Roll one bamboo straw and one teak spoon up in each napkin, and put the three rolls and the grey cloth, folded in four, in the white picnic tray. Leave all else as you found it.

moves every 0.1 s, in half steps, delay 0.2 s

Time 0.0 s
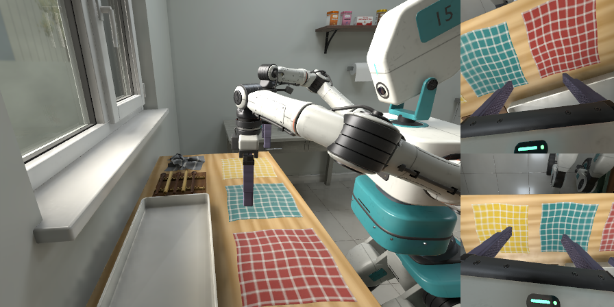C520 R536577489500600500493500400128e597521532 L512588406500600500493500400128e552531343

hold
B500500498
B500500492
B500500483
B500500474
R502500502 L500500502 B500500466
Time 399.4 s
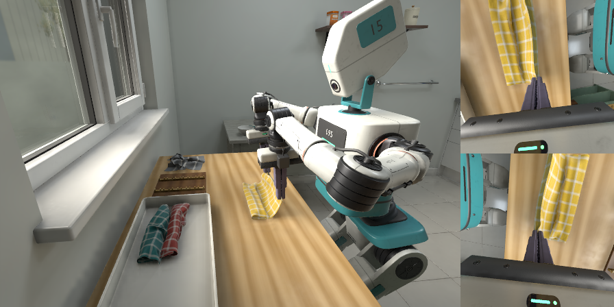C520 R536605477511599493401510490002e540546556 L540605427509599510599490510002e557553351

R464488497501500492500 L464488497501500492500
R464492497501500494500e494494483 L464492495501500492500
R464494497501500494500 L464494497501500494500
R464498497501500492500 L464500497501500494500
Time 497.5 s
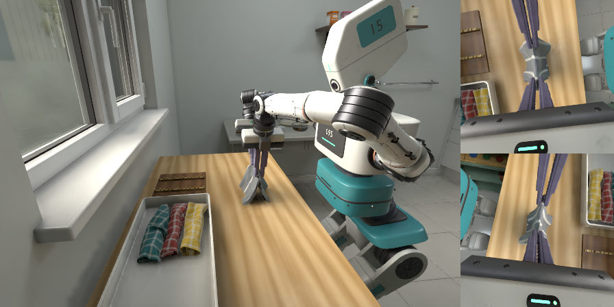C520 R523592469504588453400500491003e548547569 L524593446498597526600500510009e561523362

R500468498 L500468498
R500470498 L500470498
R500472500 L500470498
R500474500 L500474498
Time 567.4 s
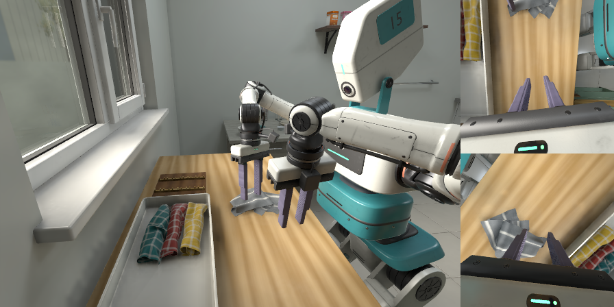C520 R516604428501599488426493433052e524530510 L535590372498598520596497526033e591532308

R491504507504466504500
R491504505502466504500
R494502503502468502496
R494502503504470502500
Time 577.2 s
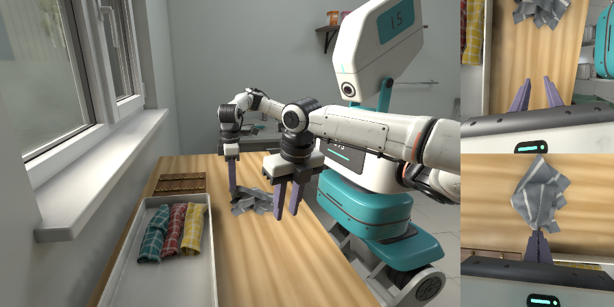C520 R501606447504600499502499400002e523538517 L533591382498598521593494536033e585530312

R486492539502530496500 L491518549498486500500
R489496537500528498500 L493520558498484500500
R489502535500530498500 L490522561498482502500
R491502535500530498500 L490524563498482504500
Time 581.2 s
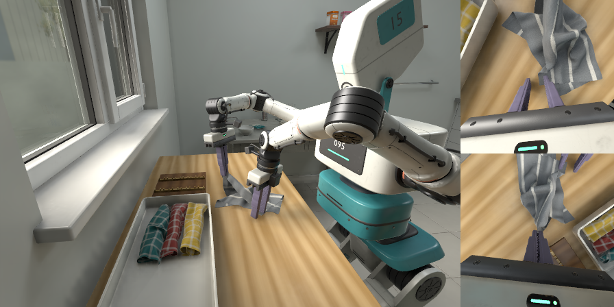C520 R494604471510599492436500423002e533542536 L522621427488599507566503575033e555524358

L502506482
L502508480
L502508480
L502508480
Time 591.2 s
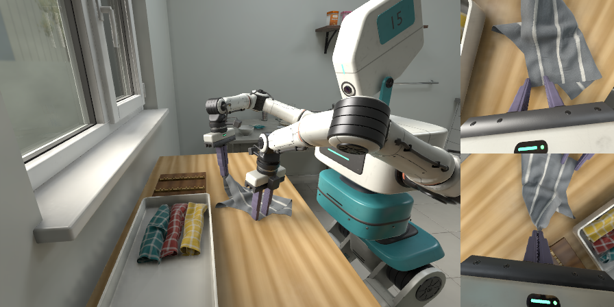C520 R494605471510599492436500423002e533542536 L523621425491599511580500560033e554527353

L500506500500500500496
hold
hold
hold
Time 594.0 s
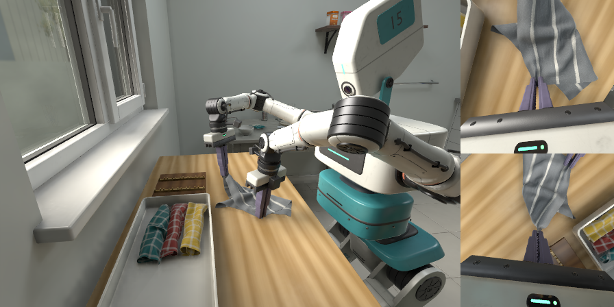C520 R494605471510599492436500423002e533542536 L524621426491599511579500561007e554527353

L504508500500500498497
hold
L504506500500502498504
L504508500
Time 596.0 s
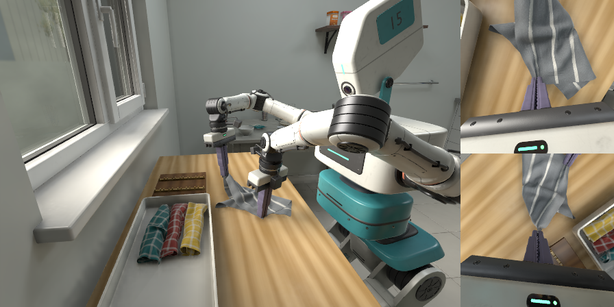C520 R494604471509599492436500423002e533542536 L525621426491599511580500561002e555526353

R507492495500506500500 L511472487500502498500
R509492495502506500500 L511470487498504498500
R511490493502508500500 L513468485
R511488491500508500500 L514466483498502498500
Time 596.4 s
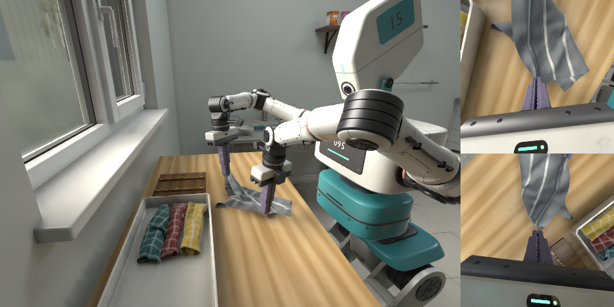C520 R495603470508599492433500426002e533541536 L527616423492599511580500560002e557524350

R511484487500506502500e504484496 L514464481498504498500
R513480485502506500500 L516462477
R516474479502508500500 L517458473
R518470476500510500500 L517454469498502498500
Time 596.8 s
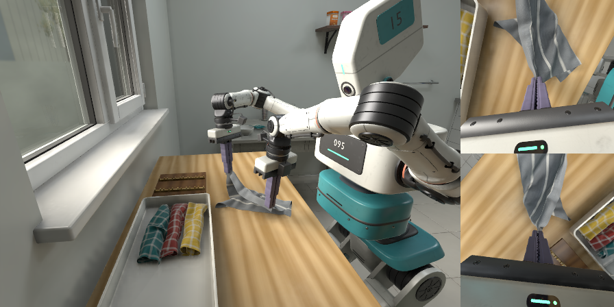C520 R498599468507599493429500430002e534538536 L531607419493599510582500557002e561521346

R521466472500510500500 L519454466498504498500
R521462470500510500500 L519452466498504498500
R519460468500508500500 L517450463
R519458468500508500500 L517450465498502498500e535484473
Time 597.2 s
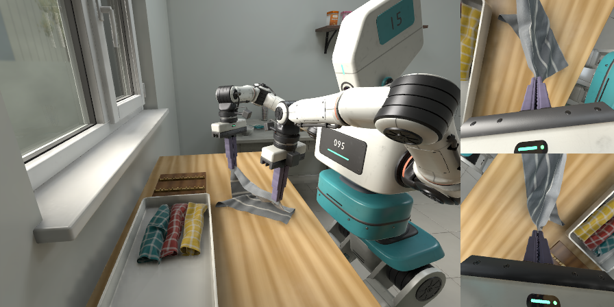C520 R502592462506600493424500435002e533534533 L535597412494599509583500556002e567518339

R519458470500508500500 L519452466498504498500
R519458472500508500500 L517452469
R516462475500508500500 L515454471498502500500
R516462479500506502500e508472483 L512454475496502500500
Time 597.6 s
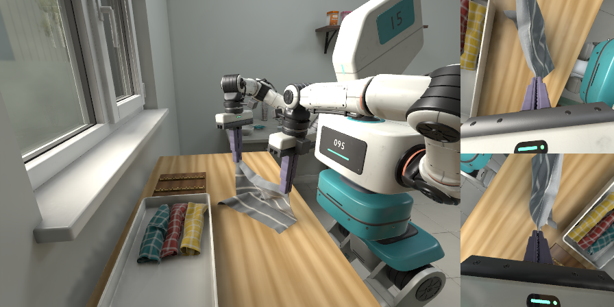C520 R506583455505600493420500440002e533529528 L539586404495600508584500554002e574515332

R514460481500504502500 L512454477
R514456481500504502500 L512452477498502500500
R514456479500506502500 L510452479498502502500
R512454481500506504500 L512452479498502502500
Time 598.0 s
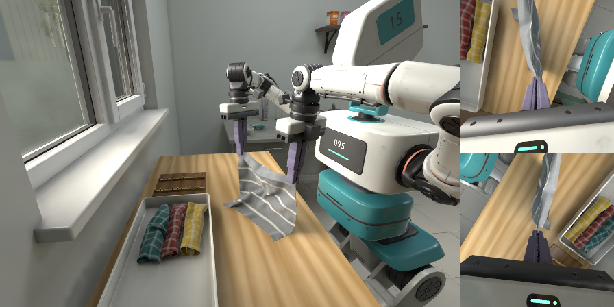C520 R509575451504600493418499443002e534523524 L541577399495600507585501553002e580513329

R512454483498504504500 L512452479496502502500e524486498
R512456483498504504500 L510452481496502502500e524484500
R511458485 L508456483498502502500
R509460485500502502500 L510460483498500502500
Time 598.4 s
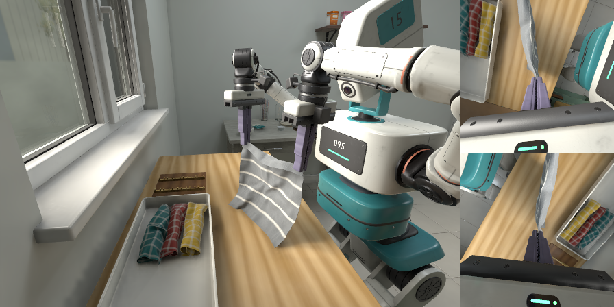C520 R513564446501600492415496447002e536518520 L544564394493600505586503552002e585511327

R509464487498504504500 L507462485498500504500
R509468489 L507466489498502504500
R507474491500502502500 L505474490
R503480492e509484489 L503480490498500500500
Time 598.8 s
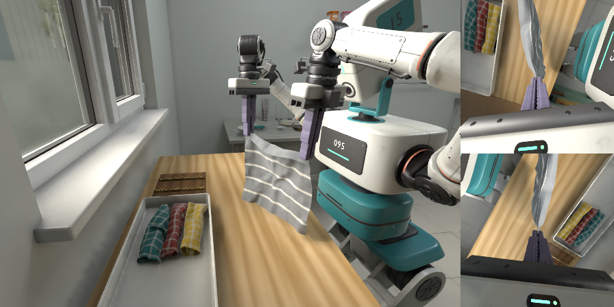C520 R515555443498600490414494449002e537514517 L546555391491600504586506551002e589509326

R503488494 L503490494
hold
hold
hold
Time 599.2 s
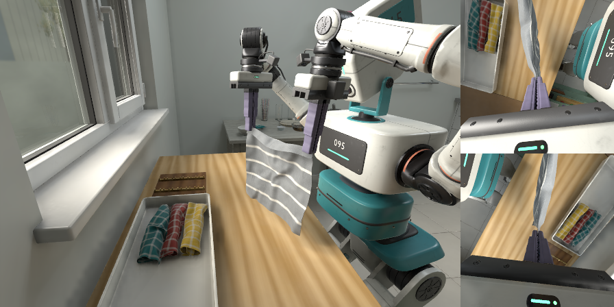C520 R516551442498600491414494449002e539511514 L547552389491600502586507551002e590508327

R450518471498502502500 L450516473500500502500
R403534443498502504500 L403532445498500504500e471528489
R380534431498500504500 L380532429498500504500e467528493
R397522440 L397522438e470524497
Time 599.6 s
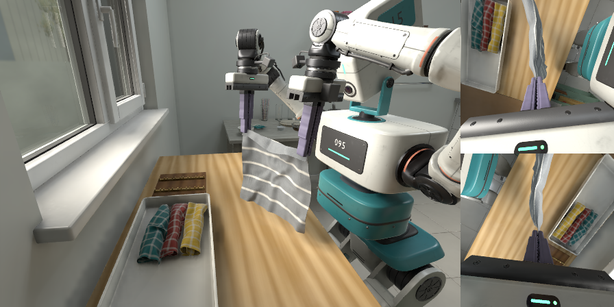C520 R512552439497599490414492450002e537512512 L543553387490599502586508551002e589509326

R475540486500500502500 L475542486500500502500e491518487
R553570531502500498500 L555570533502500498500e512516475
R589582554503500494500 L591580555503502494500e517514473
R593586557505500488500 L593584555507502489500e510516481
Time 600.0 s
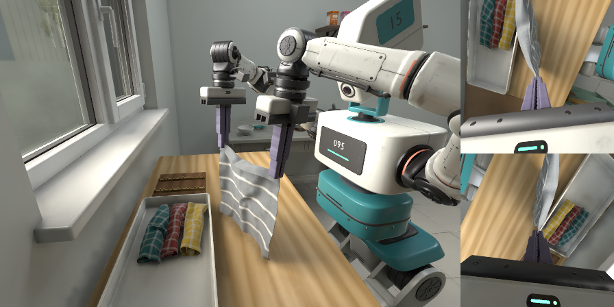C520 R496563430497599490414492450002e530516499 L527564377490599502586508551002e583515324

R582584550507500485500 L582584548509500485500e501516486
R574576543507500485500 L575578541509500485500
R565566536507500489500 L563568536507500489500
R551560531507500491500e502516524 L551558531505500490500
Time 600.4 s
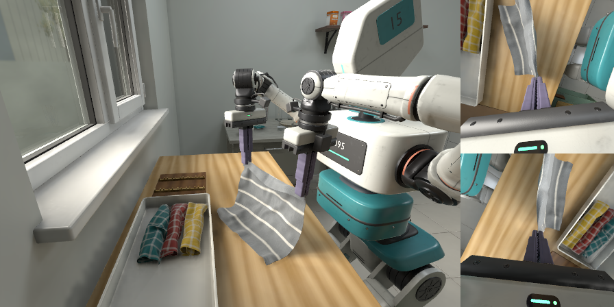C520 R515581441504600494414500449002e532521517 L546582389497600506586499550002e586518320

R538548524505500492500e503510516 L540546524505500492500
R529536517503500494500 L529536517505500494500
R521524510503500494500 L519526512502500496500
R511516507 L511518507502500496500
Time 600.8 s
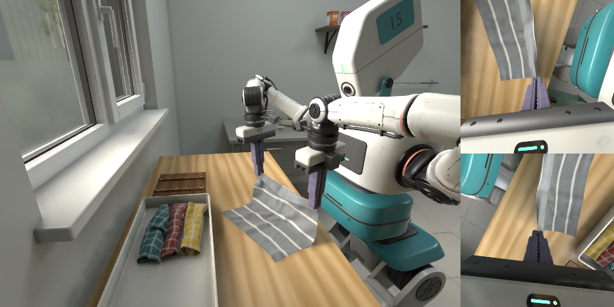C520 R525594448510600498414507450002e532525522 L557594395503599510586492550002e583521319

R506508505 L506508503
R502502502500500498500
R500500500
hold
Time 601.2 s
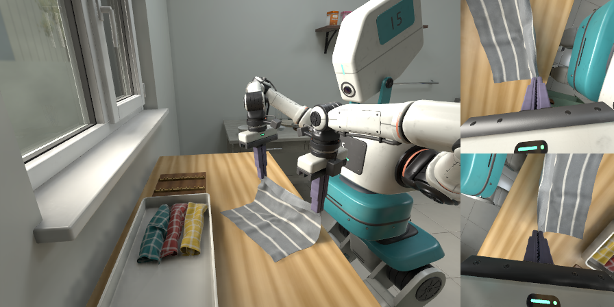C520 R528597449512599499414510450002e532527524 L559597396505599511586490550002e582522319

hold
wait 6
R494502497500500502500 L496502498
R488504495 L490504495498500502500
R485506493498500502500 L487506493
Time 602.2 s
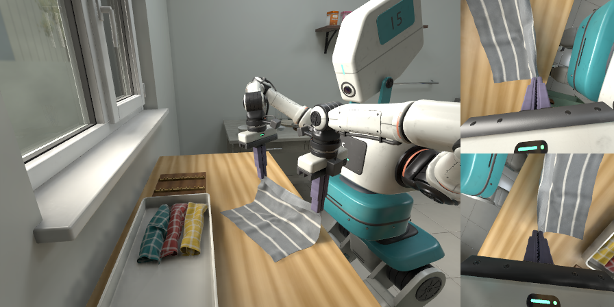C520 R528597449512599499414510450002e531527524 L559597396505599511586490550002e582522319

R483508490498500504500 L485508493498500504500
R481508488497500506500 L481508490497500506500
R481508488497500506500 L481508488497500506500
R477510488495500506500 L477508488497500506500
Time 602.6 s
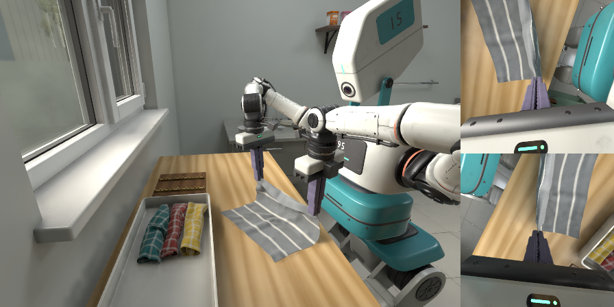C520 R524598447510599498414508449002e530528523 L556598395503600509586493551002e581523319

R473510485495500508500 L475510488495500508500
R469512483495502510500 L473514485495500510500e502496502
R470514481495502510500 L471516483495500510500
R468516481493500509500 L470514481495500510500
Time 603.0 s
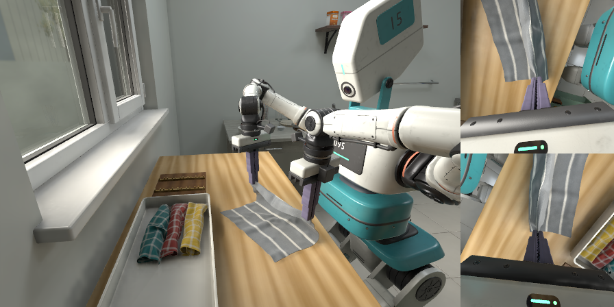C520 R519600444505600495414502449002e529529521 L551601392498600507586498551002e581524318

R466516481493500509500e497502494 L467516483493500509500
R468516481495500510500 L469516483493500509500
R469516483497500510500 L471516483495500510500
R469516483495500510500 L471516483495500508500
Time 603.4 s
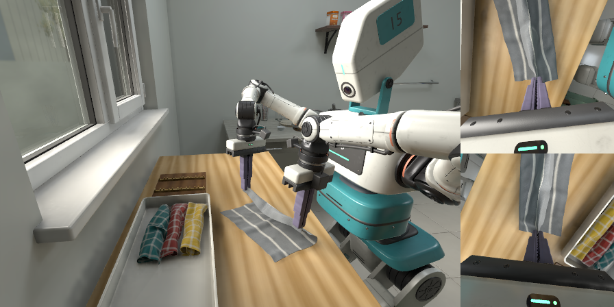C520 R512604440498600491414494450002e528530520 L544604388491600502586507551002e581524319

R469516483495500510500 L471516485493500507500
R471516485497500510500 L473516485493500507500
R473516483497500508500 L475516486495500508500
R473514485497500508500 L475514486495500506500
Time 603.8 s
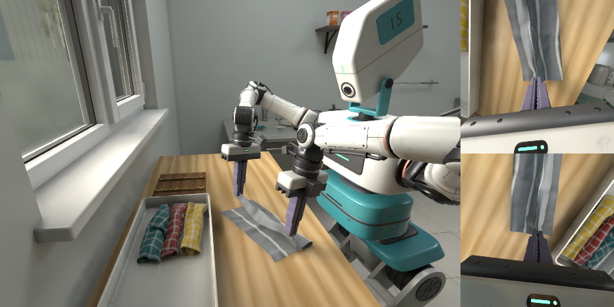C520 R505608436491599488415486450002e526531517 L537608384485599498585514550002e579525319

R475510488497500508500 L477510486493500505500
R477508488497502508500 L479508488493500507500e495494508
R479508488497502508500 L481508488495500508500e497494506
R481510490497500508500 L483508490495500506500
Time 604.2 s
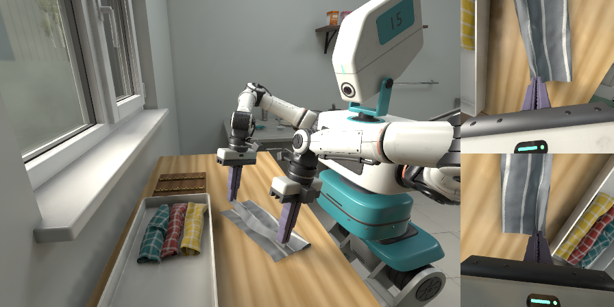C520 R499610433486598486415481450002e525532515 L532611381481598494585520550002e577526320

R483508490497500506500 L485508491
R485508493 L487508493498500502500
R488508495500500502500 L489508493
R490508495 L491508493498500500500
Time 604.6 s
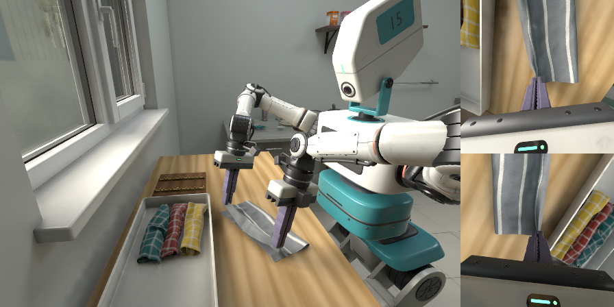C520 R495612431481597485416476451002e524533513 L529612379478597491584524549002e576526321

R492508495502500502500 L493508493
R494508497 L496508496498498500500
R496508498502502500500 L498508498498498500500
R498508500 L500508502498500498500
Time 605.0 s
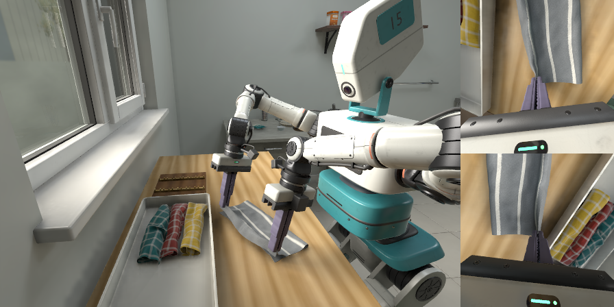C520 R493614430480597486417475451002e523534511 L527614378478597490584524549002e575527321

R502508502502500500500 L502510502500500496500
R504508502504500498500 L504510502500500496500
R506510503504500496500 L504508502500500496500
R506510503504500496500 L504508502500500496500
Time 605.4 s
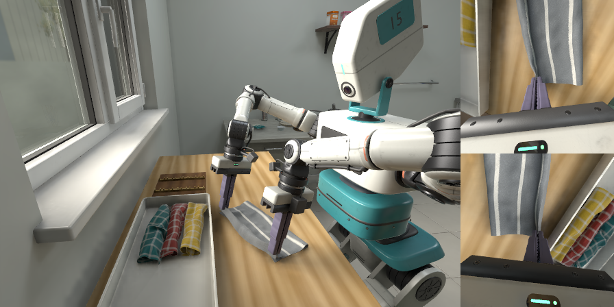C520 R493616430480597487416476451002e522534510 L527616378480597489584523549002e574527322

R506510503504500496500 L506510503503500494500
R506510503505500492500 L506510503505500492500
R506508505505500490500 L506508505505500490500
R506506503505500492500 L506506505505500492500
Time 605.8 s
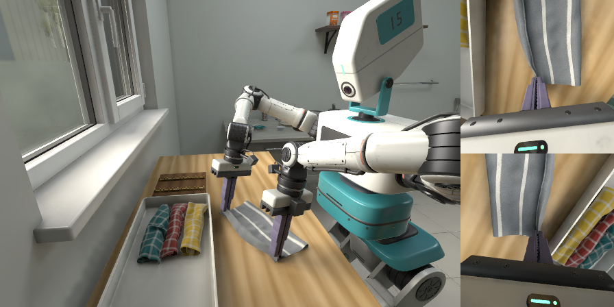C520 R494618430483598491415481450002e521535508 L528619378484598491585519550002e573529322

R504506502503500494500e499498490 L506508503505500494500
L502508500502500496500
hold
L502506498
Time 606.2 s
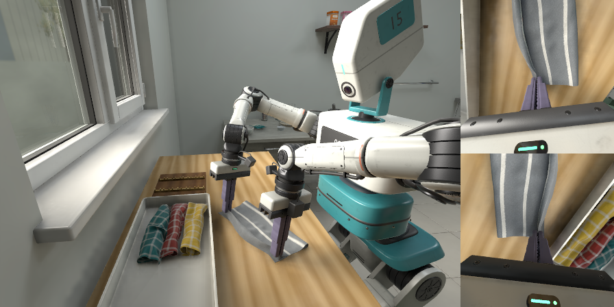C520 R495620431489599493414487450002e521536506 L529619379489599494586513550002e572530321

R500500500
hold
R500500500502500500510 L500504498500500498510
R500500500502500496505 L500504498500500496505
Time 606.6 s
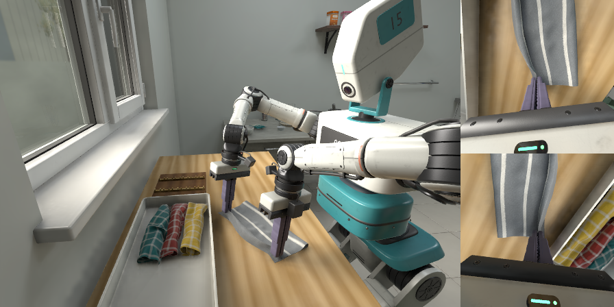C520 R495620431489599493415487450002e521535506 L529619379489599494586513550002e572531321

R502500500503500492508 L502504500503500494508
R502500502505500492500 L506504503505500492500
R504500502505500492507 L506500505505500490514
R506500503505500492500 L506500505505500492500
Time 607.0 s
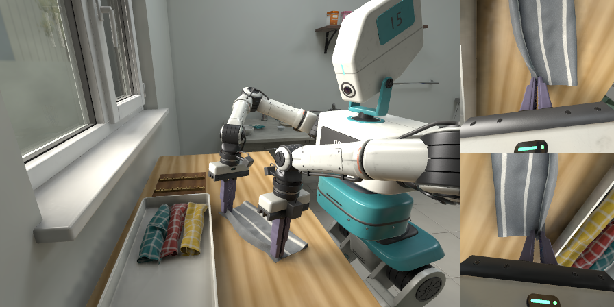C520 R495620431492600495414490450012e520536505 L529620379491600495586510550005e572531321

R506502505505500494510 L507500507503500494510
R508500505502500496500 L509500507502500496500
R509500507502500498505 L509500507502500498505
R509502507502500498500 L508502505502500498500
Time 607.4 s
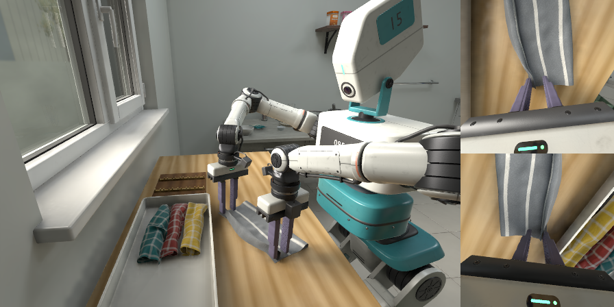C520 R497620432497600499414497449029e520536503 L531620381498600498586503550029e571533320

R508502505 L506502503500500498500
R504504502 L504504500
R500504500 L502504500
R500506500 L500506500
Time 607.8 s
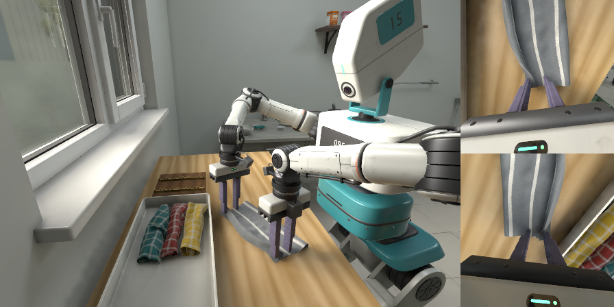C520 R498620433499600500414499449034e520536504 L532620382499600499586501551034e571533320

R500508500 L500506500
R500506500498500500500 L500506500500500502500
R500506500 L500508500
R500506500500500502500
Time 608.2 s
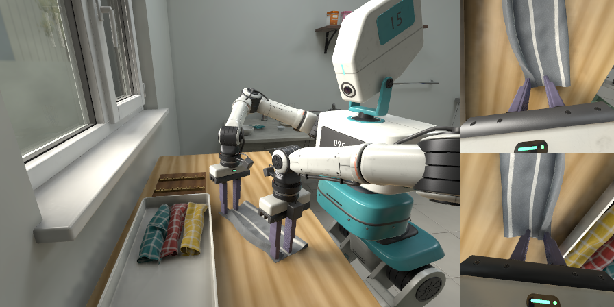C520 R498621433499600500414499449034e520537504 L533621382499600499586501550034e571533320

R500506500
hold
hold
R500506500500500498500 L500508500500500498503
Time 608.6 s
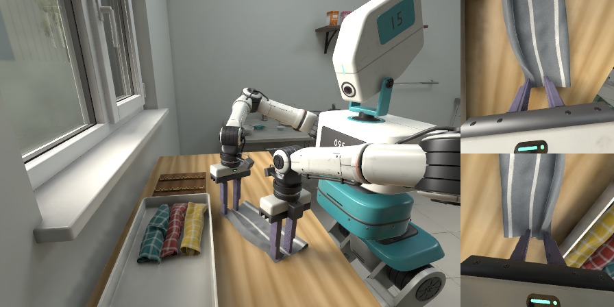C520 R498621433497600499414497449034e520537504 L533621382498600499586503550034e571533320

R502506500500500498504 L502508500500500498505
hold
R504506502500500498507 L504508502500500498507
L504508502
R504506502502500498507 L504508502502500498500e502494500
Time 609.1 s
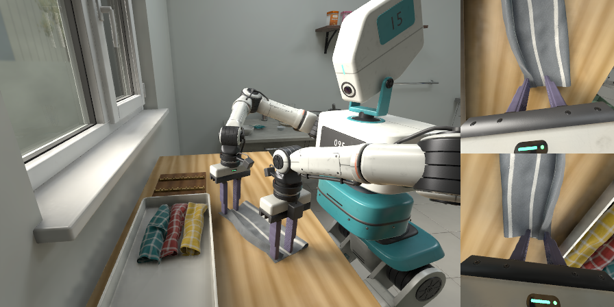C520 R499621433498600499414498449034e520537504 L533621382498600499586502550038e571533321

R504506502502500496500 L504508502502500496500e500498500
R504506502502500496500 L504508502502500496504
R504506502502500496500 L504508502502500496500
R504506502502500496504 L504508500502500496500
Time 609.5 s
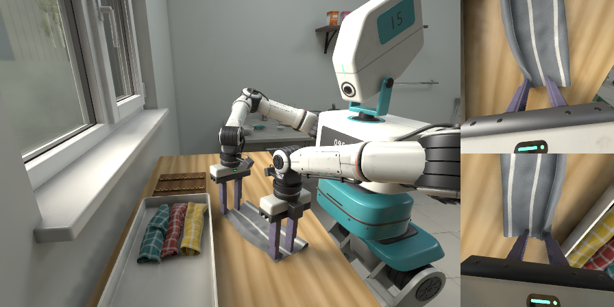C520 R499621433499600499414499449042e520537504 L533621382499600499586501550041e571532321

hold
R502506502502500498503 L504508502502500496505
R504506502 L506508503
R504506502500500498504 L504508502500500498503
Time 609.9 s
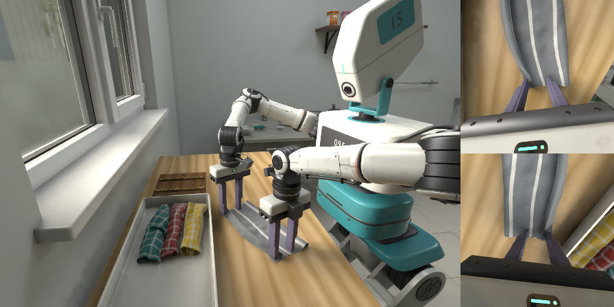C520 R499621434501600500414501449046e520537504 L533621382500600500586500550045e571533321

L506508503
R504508502500500500503 L506508503500500498504
R506506503 L506508503
R506506503502500498504 L506508503502500498503
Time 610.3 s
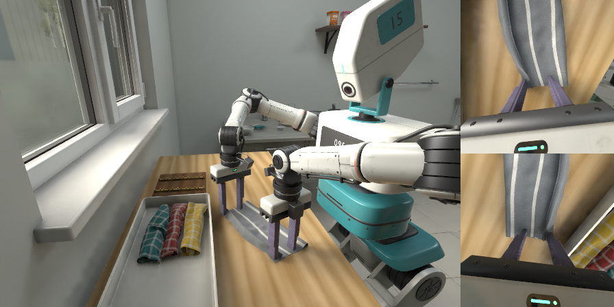C520 R500621434501600500414501450053e520537504 L534621383500600500586500550053e571533321

R506506505
L506508503
R504506504
R506506505500500498504 L506508503500500498504
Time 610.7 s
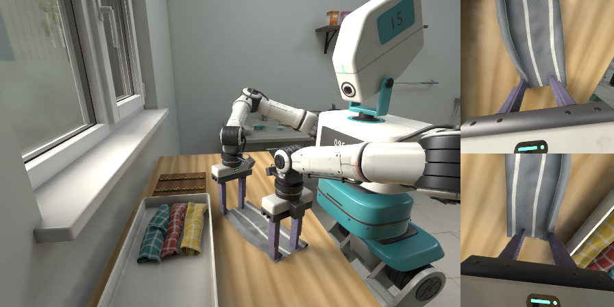C520 R501621434500600500414500449061e520537505 L535621383500600500586500550060e571533321

hold
R502506502500500498497 L504508500
hold
hold
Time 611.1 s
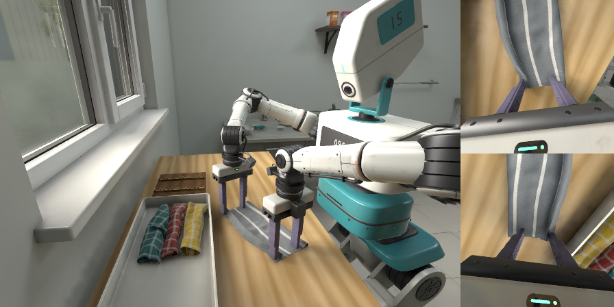C520 R501621435500600500414500449065e520537506 L535621383499600500586501550064e571532321

hold
hold
hold
R502506502500500502500 L504508500500500498500
R502506500500500504503 L504508500498500502500
